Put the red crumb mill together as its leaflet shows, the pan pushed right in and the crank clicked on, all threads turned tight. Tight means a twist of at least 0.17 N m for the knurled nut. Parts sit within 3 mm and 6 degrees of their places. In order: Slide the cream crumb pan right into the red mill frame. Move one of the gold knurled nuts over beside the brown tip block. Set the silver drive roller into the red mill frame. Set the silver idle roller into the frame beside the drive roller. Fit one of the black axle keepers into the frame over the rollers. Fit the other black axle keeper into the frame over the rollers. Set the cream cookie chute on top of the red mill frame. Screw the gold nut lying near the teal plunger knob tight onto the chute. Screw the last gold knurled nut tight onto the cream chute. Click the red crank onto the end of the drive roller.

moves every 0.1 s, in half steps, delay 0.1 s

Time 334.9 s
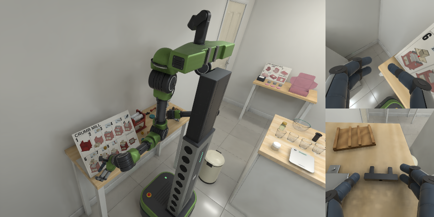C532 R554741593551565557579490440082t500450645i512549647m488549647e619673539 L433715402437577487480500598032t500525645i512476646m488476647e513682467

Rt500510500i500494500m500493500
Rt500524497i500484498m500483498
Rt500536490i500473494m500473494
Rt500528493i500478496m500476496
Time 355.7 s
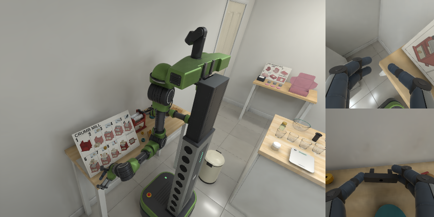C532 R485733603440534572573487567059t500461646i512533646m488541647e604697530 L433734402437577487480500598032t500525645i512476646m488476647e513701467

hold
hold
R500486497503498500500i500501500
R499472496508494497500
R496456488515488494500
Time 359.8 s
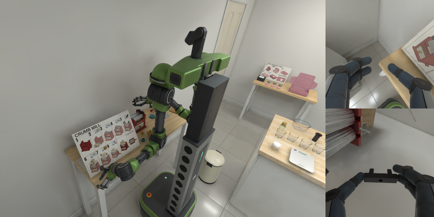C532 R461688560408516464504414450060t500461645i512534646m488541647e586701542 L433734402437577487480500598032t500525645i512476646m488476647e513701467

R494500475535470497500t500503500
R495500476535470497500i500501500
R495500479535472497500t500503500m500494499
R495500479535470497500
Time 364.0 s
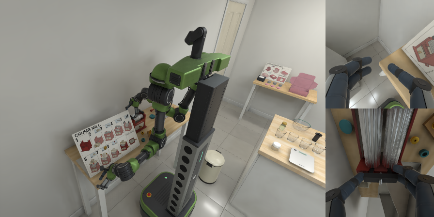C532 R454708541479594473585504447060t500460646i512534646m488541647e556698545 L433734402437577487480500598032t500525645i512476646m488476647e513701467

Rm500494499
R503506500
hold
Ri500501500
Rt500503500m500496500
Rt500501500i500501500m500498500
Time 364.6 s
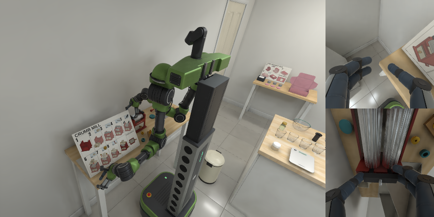C532 R454708541478594473585505447061t500460646i512535646m488541646e556698545 L433734402437577487480500598032t500525645i512476646m488476647e513701467

Rt500499500m500501500
Rt500497500i500502500m500502500
Rt500496500i500504500m500504500
Rt500495500i500505500m500505500
Rt500490500i500512500m500511500
Rt500489500m500512500
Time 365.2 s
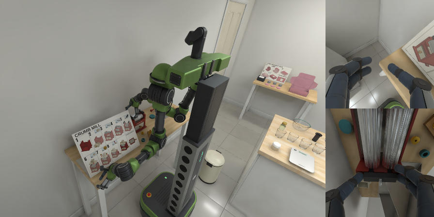C532 R454708541478594473585505447066t500457645i512538646m488542646e556698545 L433734402437577487480500598032t500525645i512476646m488476647e513701467

Rt500490500m500512501
R503504500500500500500t500497500m500512501
R504502499t500502500m500511501
R507492503
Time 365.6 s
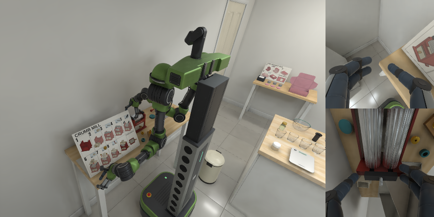C532 R454708541479594472585504447084t500448645i512548646m488551647e556698545 L433734402437577487480500598032t500525645i512476646m488476647e513701467

R512476506t500504500i500499500m500499500
R518448514t500503500i500496500
R523424518497502500500t500513500i500488500m500485500
R526420508488510497500t500501500i500500501m500496500
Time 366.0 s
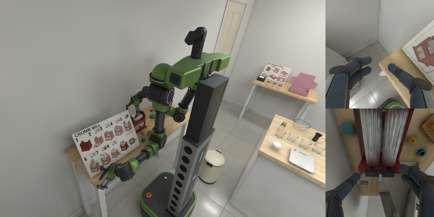C532 R455703542479594473585504447080t500451645i512546646m488551647e555698546 L433734402437577487480500598032t500525645i512476646m488476647e513701467

R526428496476518495500t500499500i500503500m500497500
R521448482471524494500
R514464472466528495500
R508474467466528495500i500501500
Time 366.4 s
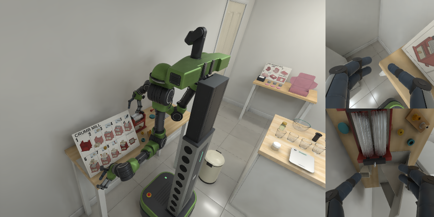C532 R459692541477590463578494438076t500453646i512546647m488546647e551697547 L433734402437577487480500598032t500525645i512476646m488476647e513701467

R504478465465530496500
R500480466465530496500
R496482468465530496500
R495482469465528496500
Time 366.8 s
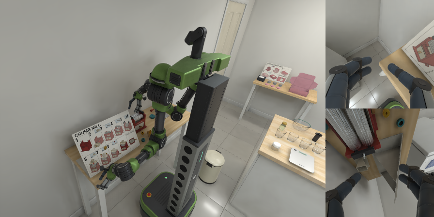C532 R459687534470580448564476427077t500452646i512547647m488546647e550697547 L433734402437577487480500598032t500525645i512476646m488476647e513701467

R494480472465528496500
R491480474466530497500
R490480475468530496500
R488480477468530496500
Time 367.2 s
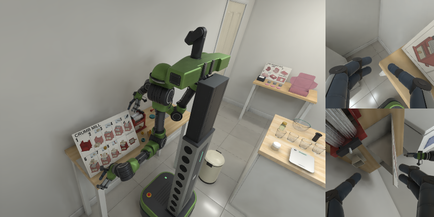C532 R457684529462570439551461424077t500452646i512547647m488546647e550697547 L433734402437577487480500598032t500525645i512476646m488476647e513701467

R488478479465530496500
R487476482465530496500
R485476483465530496500
R485476486468532496500
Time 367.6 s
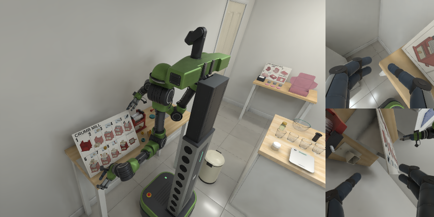C532 R453680525451556433534442426077t500452646i512547647m488546647e550697546 L433734402437577487480500598032t500525645i512476646m488476647e513701467

R483478487468532496500
R483478490468530496500
R483476493466530495500
R484476495466530495500
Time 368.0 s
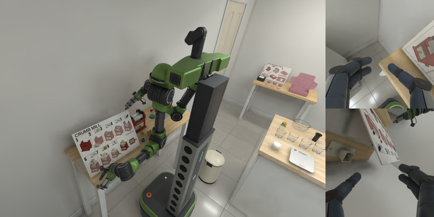C532 R449676523440545434521429433077t500452646i512547647m488546647e550697546 L433734402437577487480500598032t500525645i512476646m488476647e513701467

R482476496466530495500
R483478497466530495500
R483478500466530495500
R484480502466530495500
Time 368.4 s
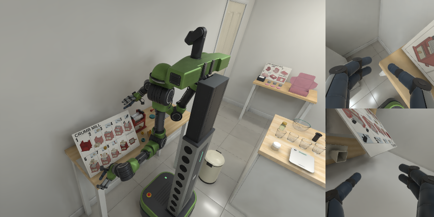C532 R445672523428533439505415448077t500452646i512547647m488546647e549696546 L433734402437577487480500598032t500525645i512476646m488476647e513701467

R484480505466530495500
R485482506468530494500
R485482506468530494500
R485484506467530492500
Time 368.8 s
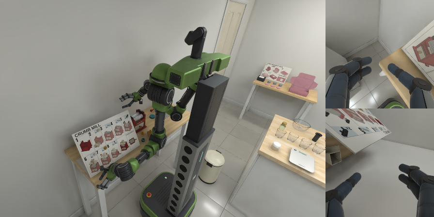C532 R441668524419524447493406467077t500452646i512547647m488546647e549696546 L433734402437577487480500598032t500525645i512476646m488476647e513701467

R484484509467530492500
R485486511467530492500
R487486512467530492500
R487490512467530492500
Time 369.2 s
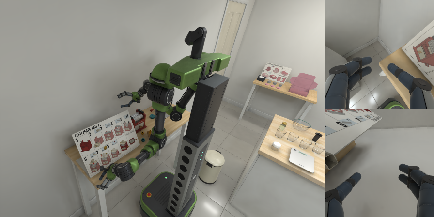C532 R438666526411519459484402489077t500452646i512547647m488546647e548696546 L433734402437577487480500598032t500525645i512476646m488476647e513701467

R488492514466530490500
R488494514466528490500
R489494513466528490500
R491496514466528490500
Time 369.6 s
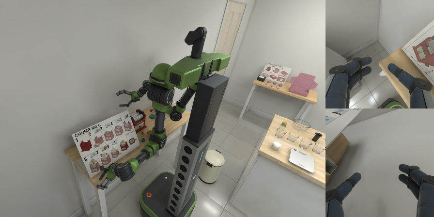C532 R435665529406517472479403512077t500452646i512547647m488546647e548696545 L433734402437577487480500598032t500525645i512476646m488476647e513701467

R491498514467528489500
R491500514467528489500
R492500513466528487500
R494504512466528487500
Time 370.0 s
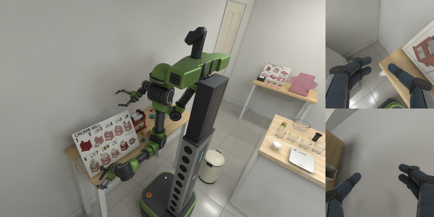C532 R432665531403519485477410536077t500452646i512547647m488546647e547696545 L433734402437577487480500598032t500525645i512476646m488476647e513701467

R494506512466528487500
R494508512466528487500
R494508512466528487500
R494510509466526487500
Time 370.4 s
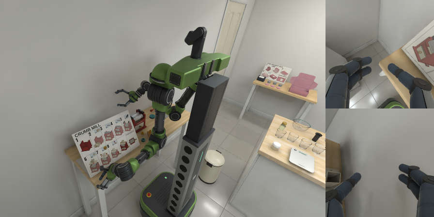C532 R431667534403525497478421558077t500452646i512547647m488546647e546695545 L433734402437577487480500598032t500525645i512476646m488476647e513701467

R496512508465526486500
R497514507467526485500
R496516505467526485500
R498516504467526485500
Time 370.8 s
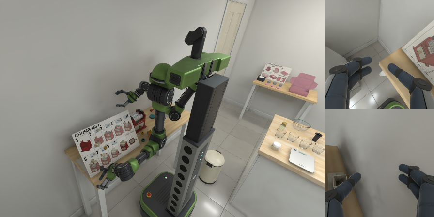C532 R429669535406534507483437576077t500452646i512547647m488546647e545695545 L433734402437577487480500598032t500525645i512476646m488476647e513701467

R497518502467524485500
R498520501467524485500
R497522500465524483500
R499524498465526483500
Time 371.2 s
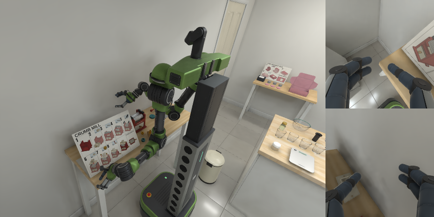C532 R428673536411543512489453588077t500452646i512547647m488546647e544694545 L433734402437577487480500598032t500525645i512476646m488476647e513701467

R498524497465526483500
R498526494465524483500
R498524494465524483500
R497528492465524483500
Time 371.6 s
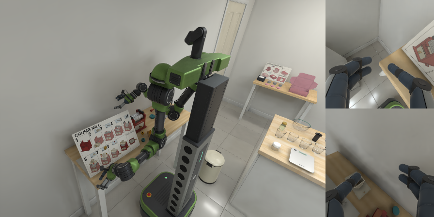C532 R428678535418555515500474597077t500452646i512547647m488546647e543694545 L433734402437577487480500598032t500525645i512476646m488476647e513701467

R497528490467524482500
R496530488467524482500
R495532486467524482500
R495534484467524482500
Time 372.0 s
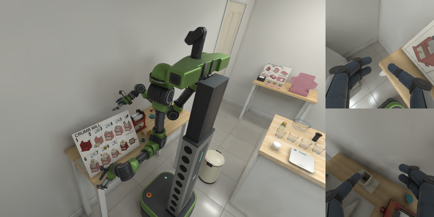C532 R426684533428568514515496599077t500452646i512547647m488546647e541693544 L433734402437577487480500598032t500525645i512476646m488476647e513701467

R494536482467524482500
R493536480466524480500
R492538479466524480500
R489542478466524480500
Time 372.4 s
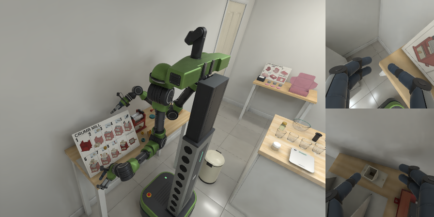C532 R425691529439579508530514594077t500452646i512547647m488546647e539692544 L433734402437577487480500598032t500525645i512476646m488476647e513701467

R488546477467524482500
R487550475467524482500
R484556475469524481500
R480566472469524481500
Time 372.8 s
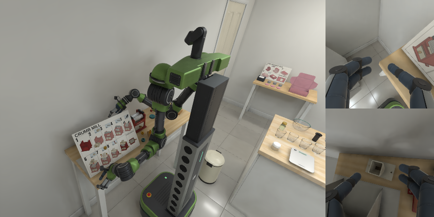C532 R422701525449586500546527584077t500452646i512547647m488546647e538692543 L433734402437577487480500598032t500525645i512476646m488476647e513701467

R474576472470526480500
R470588472473524483500
R470594475479520485500
R474582482487514492500
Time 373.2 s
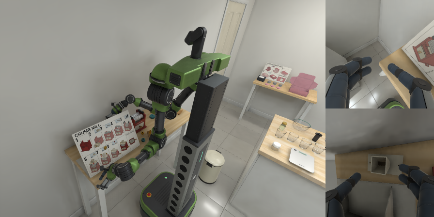C532 R417714520458590492560534573077t500452646i512547647m488546647e536690542 L433734402437577487480500598032t500525645i512476646m488476647e513701467

R482556489
R492530496497502500500
hold
R503502500
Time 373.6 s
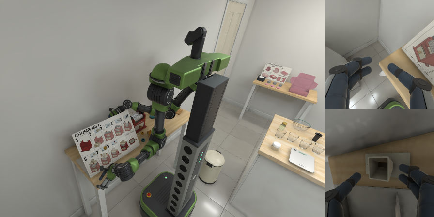C532 R414724518460591490564535568077t500452646i512547647m488546647e533689542 L433734402437577487480500598032t500525645i512476646m488476647e513701467

hold
hold
R500506500
R496516498
R492530496
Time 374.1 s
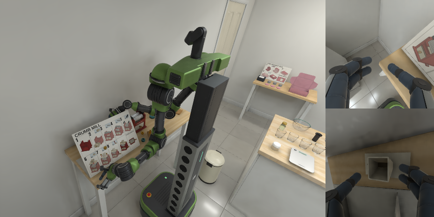C532 R414725518460591490564535568077t500452646i512547647m488546647e533689542 L433734402437577487480500598032t500525645i512476646m488476647e513701467

R488540494500500500500
R486540495
R488532497
R492522499
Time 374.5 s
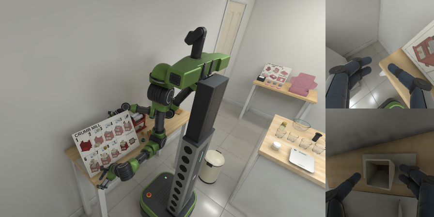C532 R411731517461591490564535568077t500452646i512547647m488546647e531688541 L433734402437577487480500598032t500525645i512476646m488476647e513701467

R496514498
hold
hold
hold
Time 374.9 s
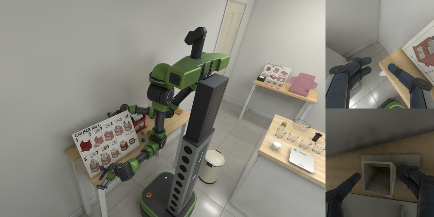C532 R410734517460591490564535568077t500452646i512547647m488546647e530687541 L433734402437577487480500598032t500525645i512476646m488476647e513701467

Rt500504500i500496500m500496500
Rt500512500i500488500m500488500
Ri500488500
Rt500507500i500493500m500494500
Rt500508499i500494499m500494499
Rt500522495i500484497m500484497
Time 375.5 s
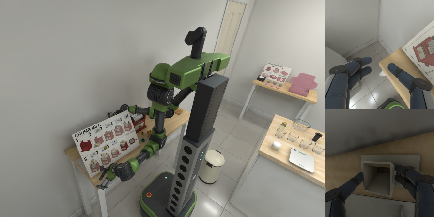C532 R410734517460591490564535568059t500462646i512538647m488538647e530687541 L433734402437577487480500598032t500525645i512476646m488476647e513701467

Rt500535488i500474493m500473493
Rt500534487i500473493m500472493
Rt500533488i500471492m500470492
R503494500t500530490i500472493m500472493
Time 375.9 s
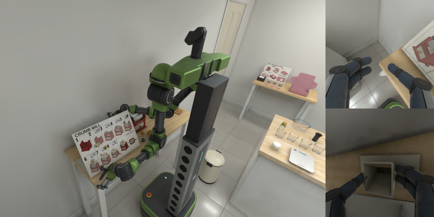C532 R410734517461591490564535568054t500466644i512537646m488537646e530687541 L433734402437577487480500598032t500525645i512476646m488476647e513701467

R503484500t500528492i500474494m500473494
R503468500t500527492i500475494m500474494
R503456500t500526493i500476495m500475495
R503456500t500525493
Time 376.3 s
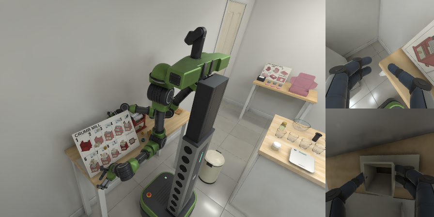C532 R410730517461591490564535568054t500466644i512537646m488537647e530687541 L433734402437577487480500598032t500525645i512476646m488476647e513701467

R503466500m500476495
R503480500t500524494i500476495
hold
R503494500i500477495
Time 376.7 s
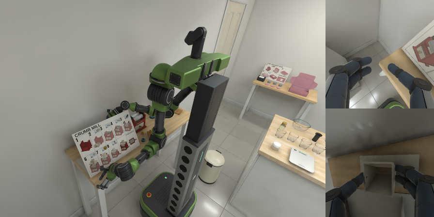C532 R410725517460591490564535568054t500466644i512537646m488537647e530687541 L433734402437577487480500598032t500525645i512476646m488476647e513701467

hold
hold
R504484502
R507466503
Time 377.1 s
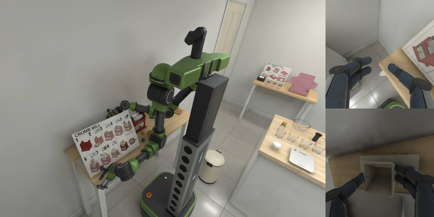C532 R410725517460591490564535568054t500466644i512537646m488537647e529687541 L433734402437577487480500598032t500525645i512476646m488476647e513701467

R516434505499498498500
R527408510499496498500
R543390515499494498500
R556388523500492497500
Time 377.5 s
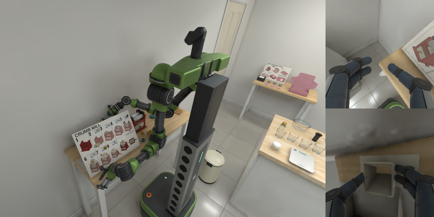C532 R414711519461591489563535569054t500466644i512537646m488537647e530687542 L433734402437577487480500598032t500525645i512476646m488476647e513701467

R572394534500492497500
R581402543502492499500
R590416553503494498500
R597428558503494498500
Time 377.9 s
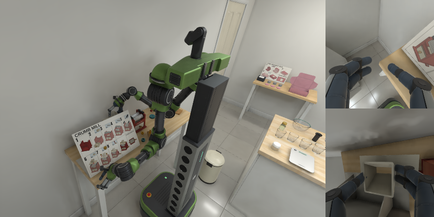C532 R425695524462592488560535572054t500466644i512537646m488537647e533689544 L433734402437577487480500598032t500525645i512476646m488476647e513701467

R603444566502496496500
R606456571502496496500
R607470576
R606486578502496499500
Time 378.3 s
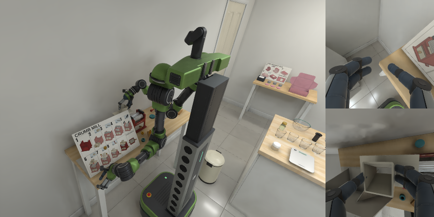C532 R445685537463592488559533574054t500466644i512537646m488537647e542693549 L433734402437577487480500598032t500525645i512476646m488476647e513701467

R602504579500496500500
R594520575498494501500
R572530554498494501500
R545532532498494501500
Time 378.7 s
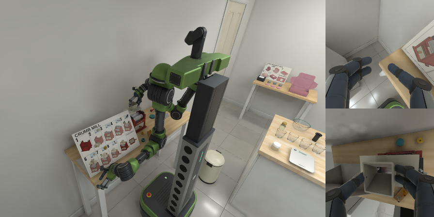C532 R461687549463592487556534576054t500466644i512537646m488537647e554698552 L433734402437577487480500598032t500525645i512476646m488476647e513701467

R522524514500496500500
hold
hold
hold
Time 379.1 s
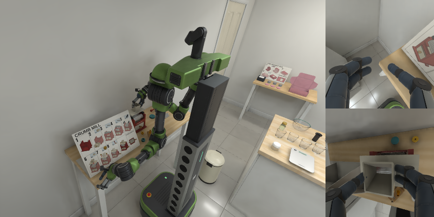C532 R463690551463592486555534576054t500466644i512537646m488537647e558699552 L433734402437577487480500598032t500525645i512476646m488476647e513701467

hold
R503500498502500499500
R503502498
R502508499503500498500
R502514499505500496500t500523495
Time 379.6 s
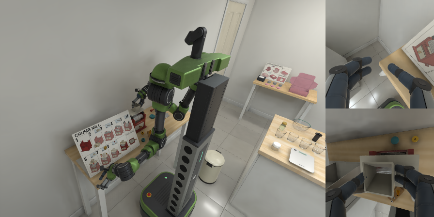C532 R463690551464592486555533577054t500466644i512537646m488537647e558698552 L433734402437577487480500598032t500525645i512476646m488476647e513701467

R502518499505500496500
R502522499
R502524499
R504524499
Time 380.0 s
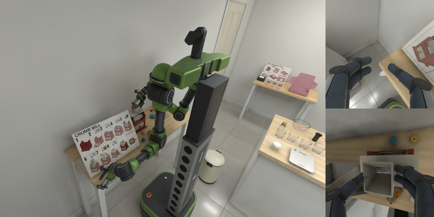C532 R463694551465593489556530578054t500465645i512536646m488536647e559699551 L433734402437577487480500598032t500525645i512476646m488476647e513701467

R504518499
R503512500i500478495m500478494
hold
hold
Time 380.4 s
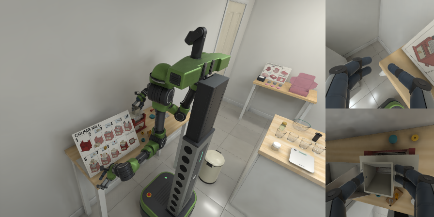C532 R463697551465593489556530577054t500465645i512536646m488536647e561699551 L433734402437577487480500598032t500525645i512476646m488476647e513701467

hold
Rt500512498i500489498m500489498
Rt500501500i500500501m500500501
Rt500499500i500502500m500501500
Rt500497500i500503500m500503500
Rt500497500i500503500m500503500
Rt500492500i500507500m500507500
Ri500505500
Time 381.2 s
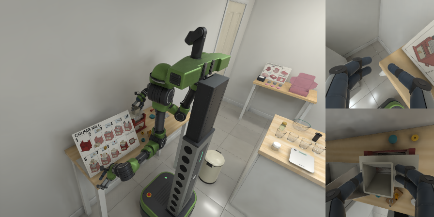C532 R463698551466593489556530577061t500461645i512540647m488540647e561699551 L433734402437577487480500598032t500525645i512476646m488476647e513701467

Rm500504500
hold
Rt500499501
R506494501
R508486501
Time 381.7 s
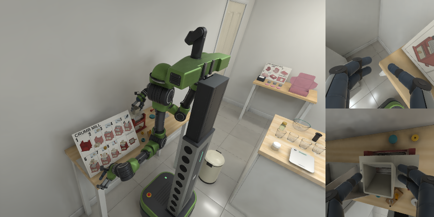C532 R463698551465593489556530577072t500455645i512544647m488544647e561699551 L433734402437577487480500598032t500525645i512476646m488476647e513701467

R515472504
R521454509
R526444518502504499500t500508500i500492500m500492500
R527444534500510497500t500511500i500488500m500488500
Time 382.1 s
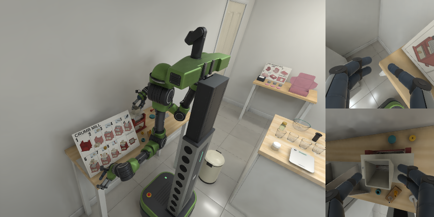C532 R465692552465593489556530577072t500455646i512544647m488544647e560699551 L433734402437577487480500598032t500525645i512476646m488476647e513701467

R525456551501516494500t500512500i500488500m500488500
R521470564501524494500t500512500i500488500m500488500
R516486570500530493500
R513498572499532491500t500510498i500492499m500492499
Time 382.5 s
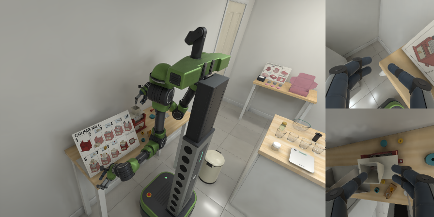C532 R469685563467594493567528569042t500470646i512529647m488529647e556698555 L433734402437577487480500598032t500525645i512476646m488476647e513701467

R507512567499534491500t500504500i500497500m500497500
R499528563496536491500t500508498i500494499m500494499
R492546553494536492500t500518494i500486496m500485496
R485562543491536491500t500503499i500497499m500497499
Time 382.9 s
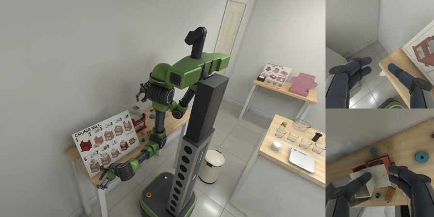C532 R469689574472596497581525553025t500480644i512522646m488522646e557698556 L433734402437577487480500598032t500525645i512476646m488476647e513701467

R479576532491536491500t500495502i500502501m500502501
R478584524492536489500m500506502
R476588518493536487500t500494502
R476588515495538489500
